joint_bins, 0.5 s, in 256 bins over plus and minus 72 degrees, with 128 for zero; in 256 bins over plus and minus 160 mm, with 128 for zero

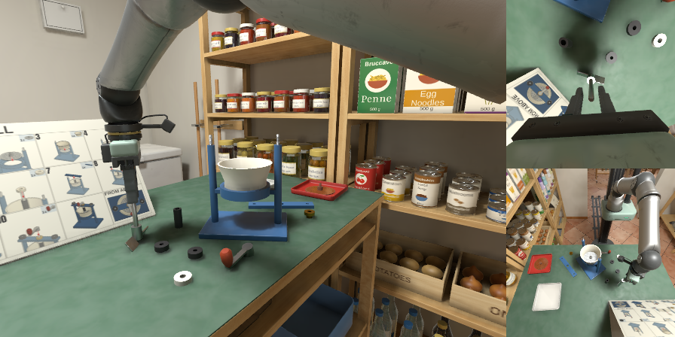R joints -2 59 -10 54 9 68 -68, 729 -32 111, 0 0 -100, -88 48 0, 28. Torso joints 579. Base. Camera 166 212 292, 65 -73 -22, -75 -66 -2

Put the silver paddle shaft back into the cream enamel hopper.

128 127 128 128 128 129 128 1 128 128 128 128
